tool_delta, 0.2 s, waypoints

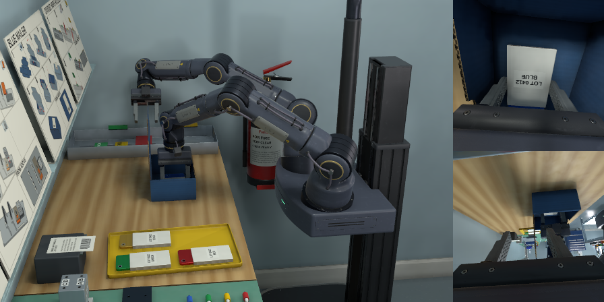R -291 691 2048, 7 63 -77, 99 2 10, 62. L -172 844 1834, 1 100 -1, -99 0 -13, 71. Base. Camera 1641, 0 37 93, 100 0 0

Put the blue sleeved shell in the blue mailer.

R500500500 L500500501500500500512 B500500500
